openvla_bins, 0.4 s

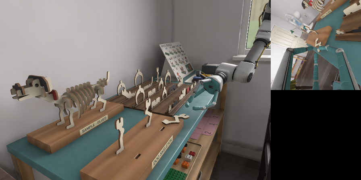R 219 57 709, -72 49 -49, 26 85 46, 22, tips 0 -18 199, 15 8 200, -15 9 200. Base. Camera 342, -5 -96 -29

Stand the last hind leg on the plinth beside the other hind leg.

118 152 127 127 130 129 32 128 128 128 128 128 128 128 128 128 128 128 128
